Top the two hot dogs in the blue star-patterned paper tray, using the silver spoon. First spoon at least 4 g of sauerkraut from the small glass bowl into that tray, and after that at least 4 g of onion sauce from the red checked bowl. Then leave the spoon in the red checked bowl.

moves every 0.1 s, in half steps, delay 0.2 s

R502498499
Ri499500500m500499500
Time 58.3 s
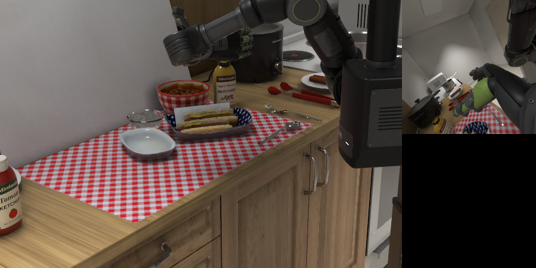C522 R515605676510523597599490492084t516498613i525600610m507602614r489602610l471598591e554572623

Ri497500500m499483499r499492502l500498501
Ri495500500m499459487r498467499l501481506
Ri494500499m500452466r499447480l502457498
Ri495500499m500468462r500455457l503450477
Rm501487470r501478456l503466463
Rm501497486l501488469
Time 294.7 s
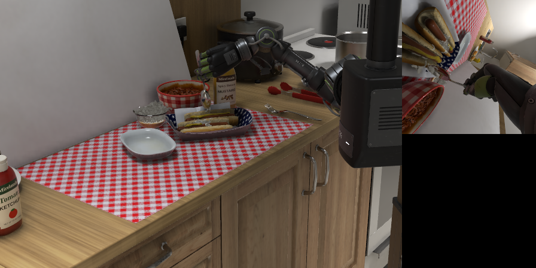C522 R496642721422539549450508414000t516545613i525556611m506554614r488548555l474546551e601657691

Rt502510497
hold
hold
hold
hold
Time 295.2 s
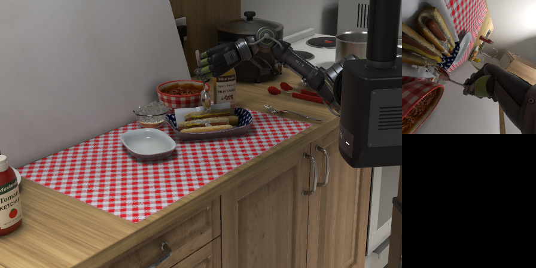C522 R496642721422539549450508414000t516544613i525556611m506553614r488548555l474546551e601657691

hold
hold
hold
hold
hold
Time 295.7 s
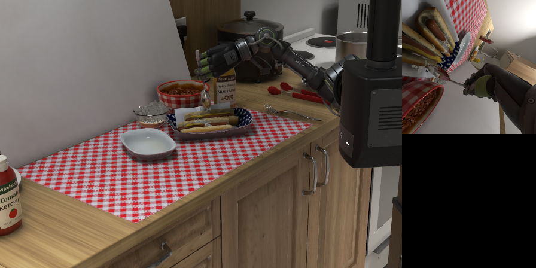C522 R496642721422539549450508414000t516544613i525556611m506553614r488548555l474546551e601657691

hold
hold
Rt501511496
hold
hold
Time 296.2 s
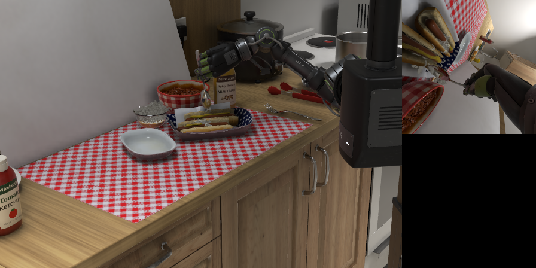C522 R496642721422539549450508414000t516544613i525556611m506553614r488548555l474546551e601657691

hold
hold
hold
hold
hold
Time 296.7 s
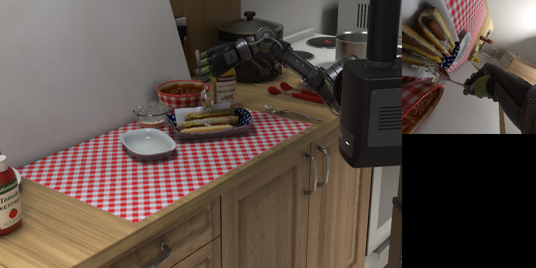C522 R496642721422539549450508414000t515545613i525556611m506553614r488548555l474546551e601657691

hold
hold
hold
hold
hold
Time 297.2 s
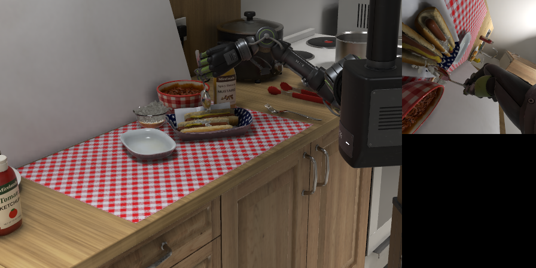C522 R496642721422539549450508414000t515545613i525556611m506553614r488548555l474546551e601657691

hold
hold
hold
hold
hold
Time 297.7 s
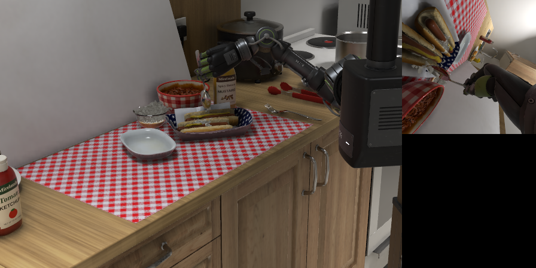C522 R496642721422539549450508414000t515545613i525556611m506553614r488548555l474546551e601657691

hold
hold
hold
hold
hold
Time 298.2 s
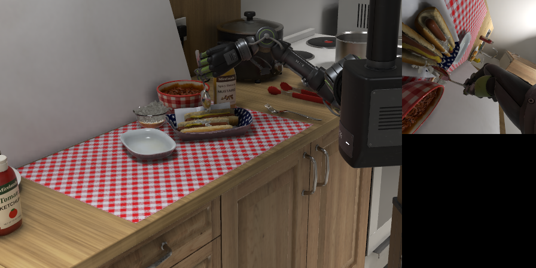C522 R496642721422539549450508414000t515545613i525556611m506553614r488548555l474546551e601657691

hold
hold
hold
hold
hold
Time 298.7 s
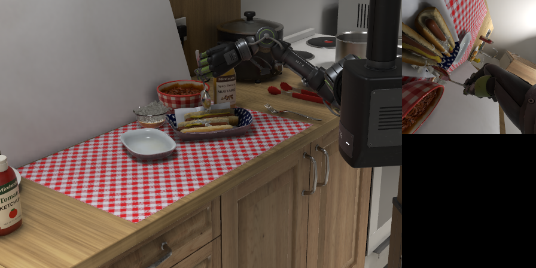C522 R496642721422539549450508414000t515545613i525556611m506553614r488548555l474546551e601657691

hold
hold
hold
hold
hold
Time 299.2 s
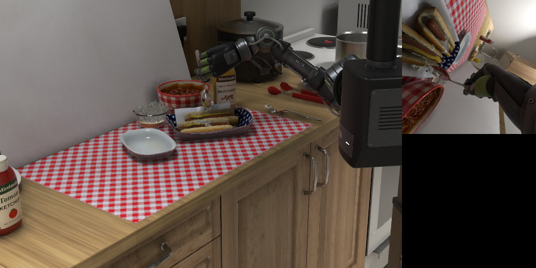C522 R496642721422539549450508414000t515545613i525556611m506553614r488548555l474546551e601657691

hold
hold
hold
hold
hold
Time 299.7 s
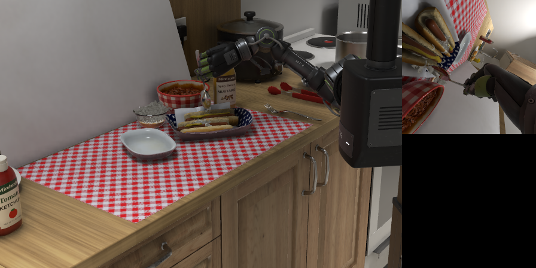C522 R496642721422539549450508414000t515545613i525556611m506553614r488548555l474546551e601657691

hold
hold
hold
hold
hold
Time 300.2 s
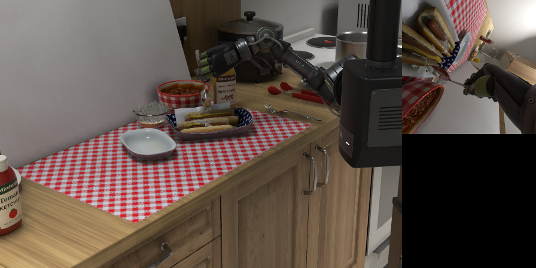C522 R496642721422539549450508414000t515545613i525556611m506553614r488548555l474546551e601657691

hold
hold
hold
hold
hold
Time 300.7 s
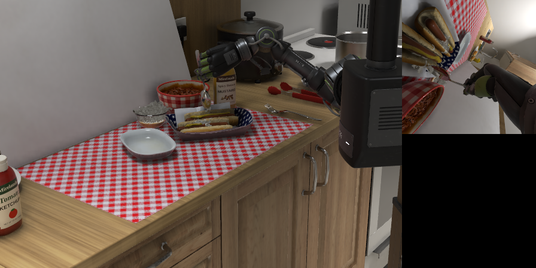C522 R496642721422539549450508414000t515545613i525556611m506553614r488548555l474546551e601657691

hold
hold
hold
hold
hold
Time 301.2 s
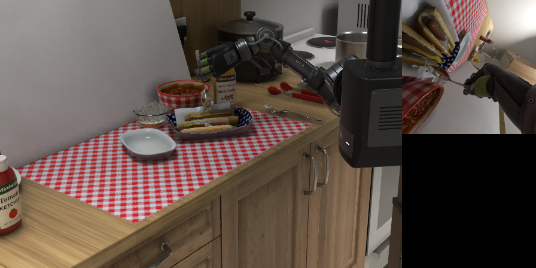C522 R496642721422539549450508414000t515545613i525556611m506553614r488548555l474546551e601657691

hold
hold
hold
hold
hold
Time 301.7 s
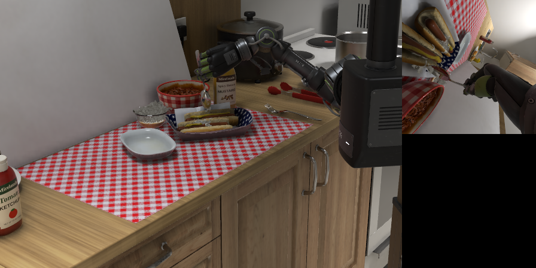C522 R496642721422539549450508414000t515545613i525556611m506553614r488548555l474546551e601657691

hold
hold
hold
hold
hold
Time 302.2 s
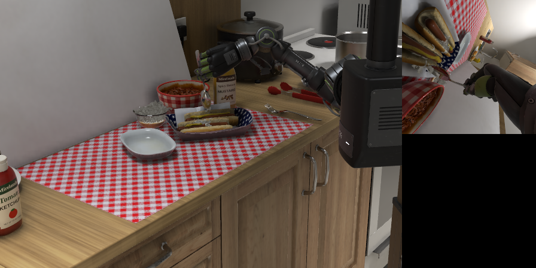C522 R496642721422539549450508414000t515545613i525556611m506553614r488548555l474546551e601657691

hold
hold
hold
hold
hold
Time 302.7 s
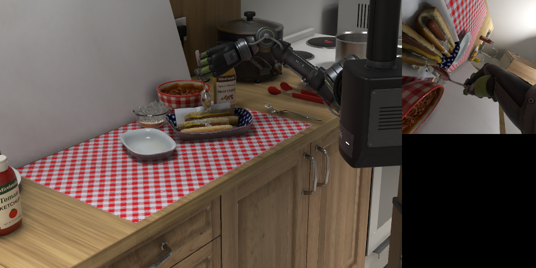C522 R496642721422539549450508414000t515545613i525556611m506553614r488548555l474546551e601657691

hold
hold
hold
hold
hold
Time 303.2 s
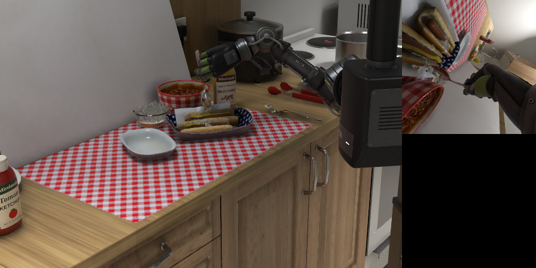C522 R496642721422539549450508414000t515545613i525556611m506553614r488548555l474546551e601657691

hold
hold
hold
hold
hold
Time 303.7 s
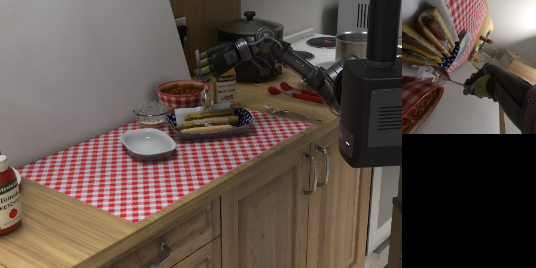C522 R496642721422539549450508414000t515545613i525556611m506553614r488548555l474546551e601657691

hold
hold
hold
hold
hold
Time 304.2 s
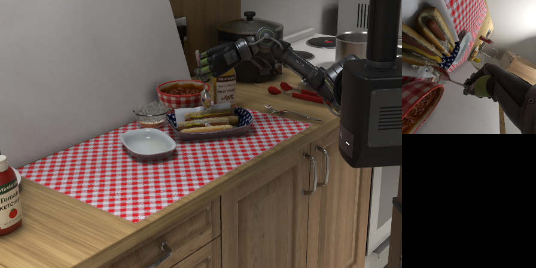C522 R496642721422539549450508414000t515545613i525556611m506553614r488548555l474546551e601657691

hold
hold
hold
hold
hold
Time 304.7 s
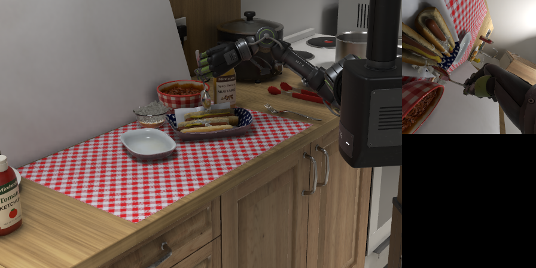C522 R496642721422539549450508414000t515545613i525556611m506553614r488548555l474546551e601657691

hold
hold
hold
hold
hold
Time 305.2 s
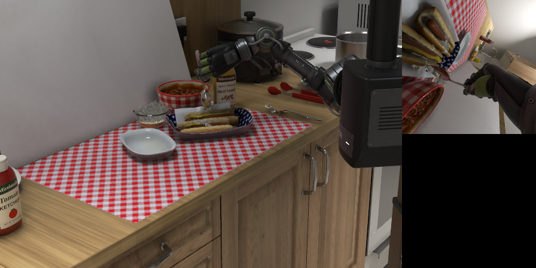C522 R496642721422539549450508414000t515545613i525556611m506553614r488548555l474546551e601657691

hold
hold
hold
hold
hold
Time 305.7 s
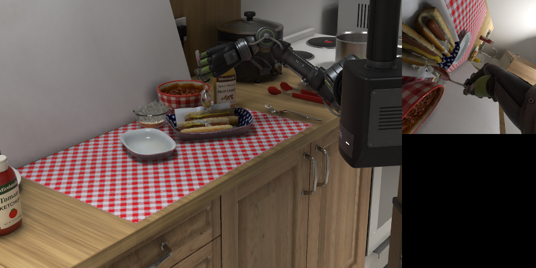C522 R496642721422539549450508414000t515545613i525556611m506553614r488548555l474546551e601657691

hold
hold
hold
hold
hold
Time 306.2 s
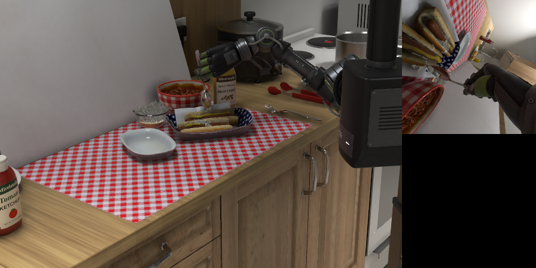C522 R496642721422539549450508414000t515545613i525556611m506553614r488548555l474546551e601657691

hold
hold
hold
hold
hold
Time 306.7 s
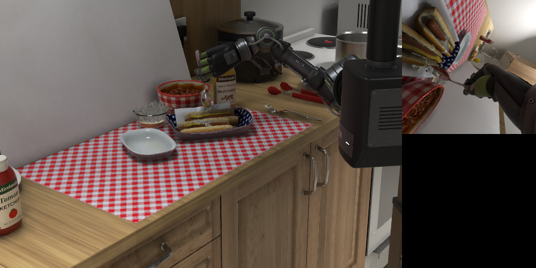C522 R496642721422539549450508414000t515545613i525556611m506553614r488548555l474546551e601657691

hold
hold
hold
hold
hold
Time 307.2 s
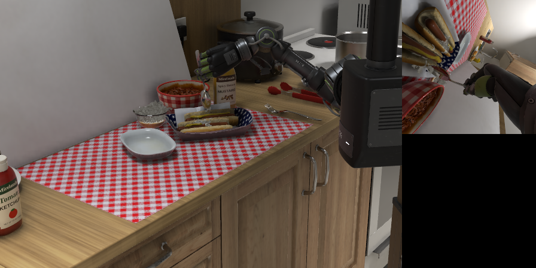C522 R496642721422539549450508414000t515545613i525556611m506553614r488548555l474546551e601657691

hold
hold
hold
hold
hold
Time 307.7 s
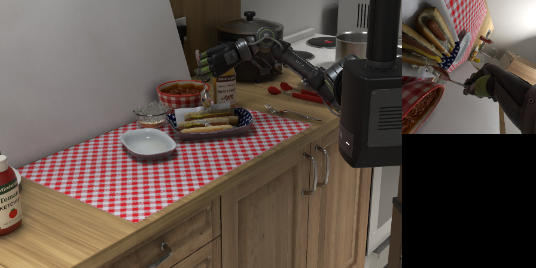C522 R496642721422539549450508414000t515545613i525556611m506553614r488548555l474546551e601657691

hold
hold
hold
hold
hold
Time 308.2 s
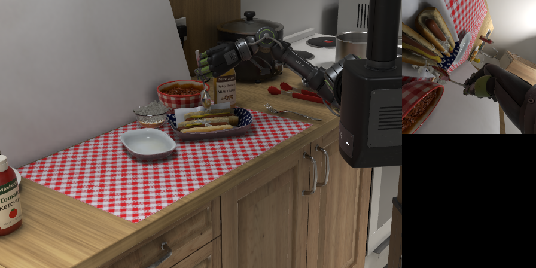C522 R496642721422539549450508414000t515545613i525556611m506553614r488548555l474546551e601657691

hold
hold
hold
hold
hold
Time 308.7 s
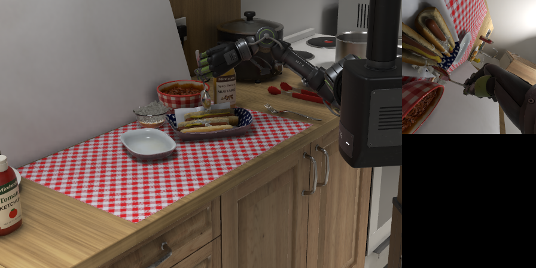C522 R496642721422539549450508414000t515545613i525556611m506553614r488548555l474546551e601657691

hold
hold
hold
hold
hold
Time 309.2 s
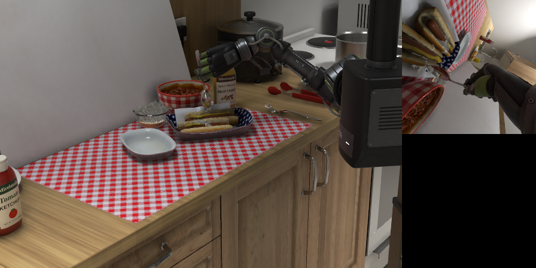C522 R496642721422539549450508414000t515545613i525556611m506553614r488548555l474546551e601657691

hold
hold
R489478483502500499500
R478458469505500496500
R466456450511500494500i499493498
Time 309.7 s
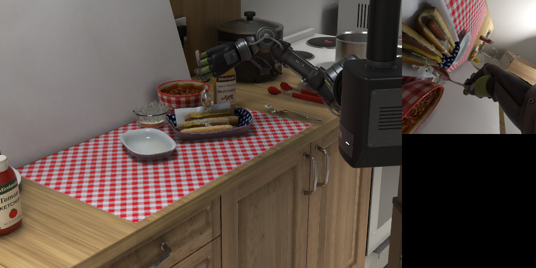C522 R496642721422539549450508414000t515545613i525556611m506553614r488548555l474546551e601657691

R457470437514500492500t503514495i499494498
R444482422514500489500t502513495
R438492414514500489500t502514495
R435498409514498489500
R433502407516498488500
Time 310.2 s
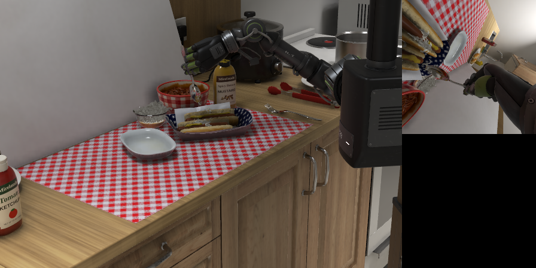C522 R485634707425540553451520415000t515545613i525555611m506553614r488548555l474546551e596648697

R435506409520498487500
R433510410522498486500
R438518417522498483500
R441528424521496481500
R444538427521496478500
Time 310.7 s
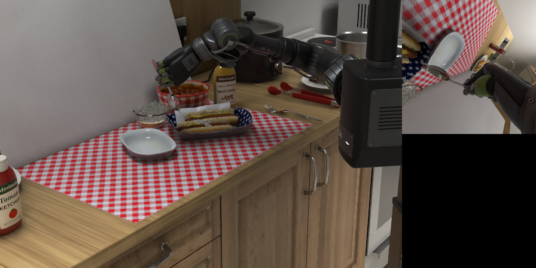C522 R468636684429539559455539420000t515545613i525555611m506553614r488548555l474546551e580630703

R445548429522496476500
R447556432523496474500
R450562435525494473500
R457564445525494473500
R466562453525494473500
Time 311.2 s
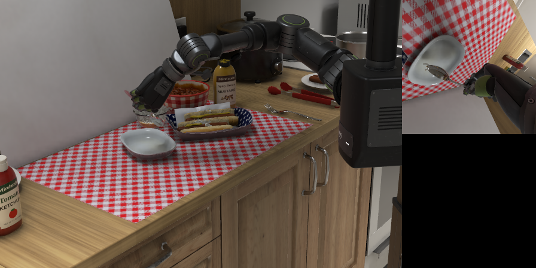C522 R454648667436541565468563429000t515545613i525555611m506553614r488548555l474546551e558608695

R479556466522492476500
R492546476518490478500
R502538483517486479500
R505534484517484482500
R507534482518482484500
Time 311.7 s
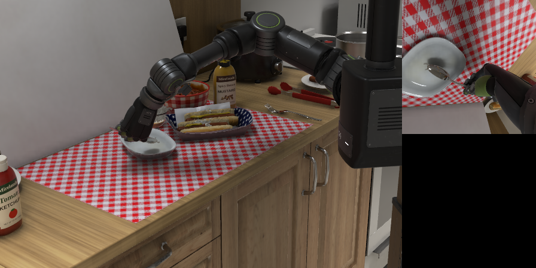C522 R447662658441541569488580442000t515545613i525555611m506553614r488548555l474546551e540603678

R508534484518484484500
R506528485516488485500
R503522490513492487500
R501518494511498489500
R500516497510500490500t501510496i499496499m500496498
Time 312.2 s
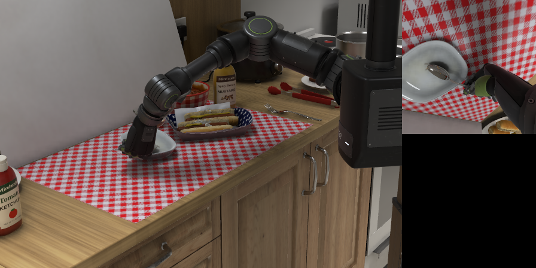C522 R448671654438540567508589454000t515545613i525555611m506553614r488548555l474546551e534605672

R499508496508500494500t500504499i500499500m500499500
R502502496503500498500t500499500i500501500m500501500
Rt500499500m500501500
Rt500498500i500502500m500502499
R502496499t500497500i500502501m500503500
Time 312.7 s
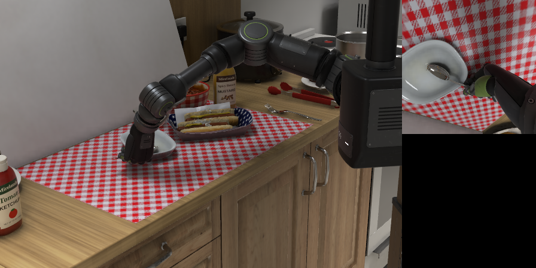C522 R448674654440540569513591460000t516544613i526557611m507555614r488548555l474546551e531607667

Rt500494500i500506501m500507500r500500501l500500501
Rt500491501i500509502m500510501r500499504l500500502
Rm500509501r500499503l500499503
Rt500495500r500499505l500498505
Rm500503500r500500505l500499505
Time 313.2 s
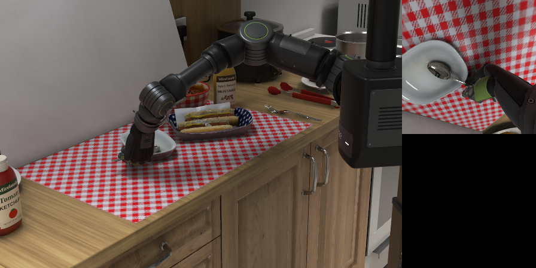C522 R448674654440540569513590459010t516537613i526564613m507563614r488547558l474546552e531607667

Rt501498500r500500504
hold
hold
hold
hold
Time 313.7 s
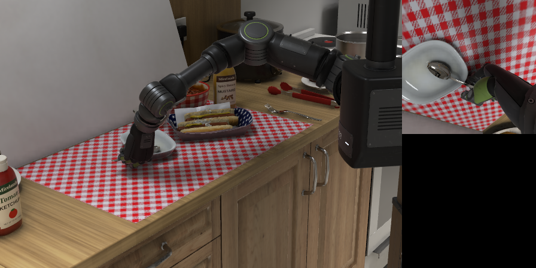C522 R448674654440540569513590459018t516533614i526567613m507567614r488547563l474544558e531607667

hold
R504498499
hold
Rr500500501
hold
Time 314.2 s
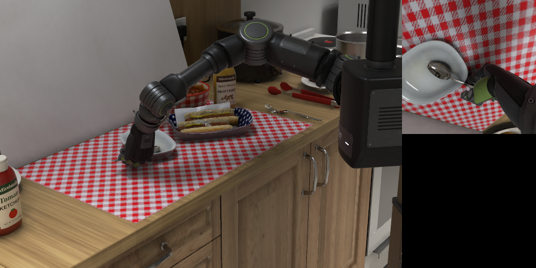C522 R448674654440540569513590459018t517533614i526567613m507567614r488547563l474544558e531607668

hold
hold
hold
hold
hold
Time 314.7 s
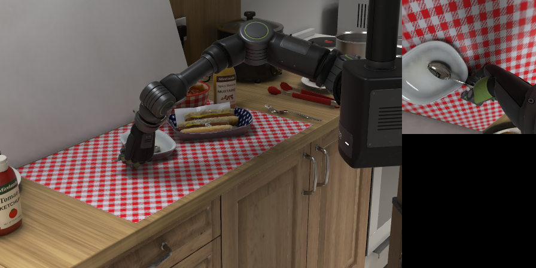C522 R448674654440540569513590459018t517533614i526567613m507567614r488546564l474544558e531606668

hold
hold
hold
hold
hold
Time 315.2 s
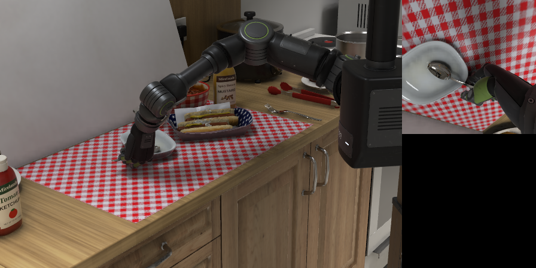C522 R448674654440540569513590459018t517533614i526567613m507567614r488546564l474544558e531606668

hold
hold
hold
hold
hold
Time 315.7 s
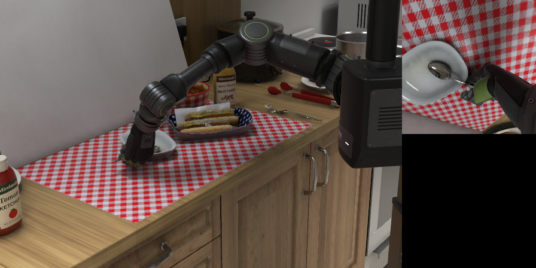C522 R448674654440540569513590459018t517533614i526567613m507567614r488547564l474544558e531606668

hold
hold
hold
hold
hold
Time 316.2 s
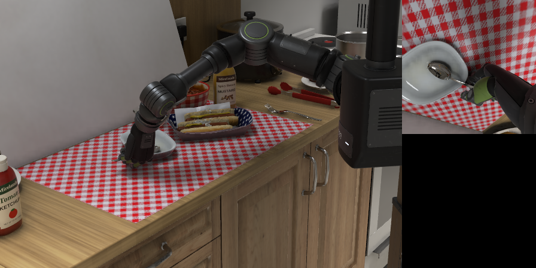C522 R448674654440540569513590459018t517533614i526567613m507567614r488547564l474544558e531606668

hold
hold
hold
hold
hold
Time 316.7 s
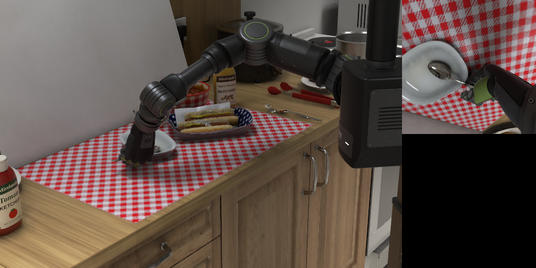C522 R448674654440540569513590459018t517533614i526567613m507567614r488546564l474544558e531606668

hold
hold
hold
hold
hold
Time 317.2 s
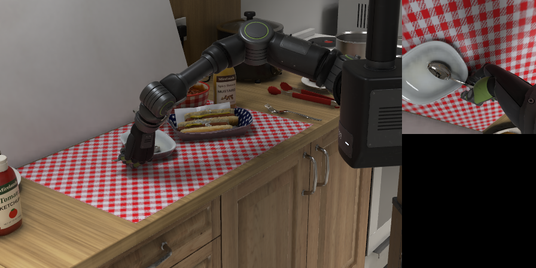C522 R448674654440540569513590459018t517533614i526567613m507567614r488547564l474544558e531606668

hold
hold
hold
hold
hold
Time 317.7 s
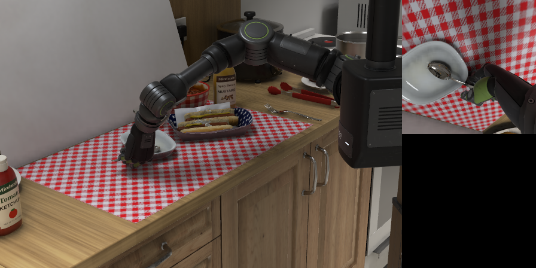C522 R448674654440540569513590459018t517533614i526567613m507567614r488547564l474544558e531606668

hold
hold
hold
hold
hold
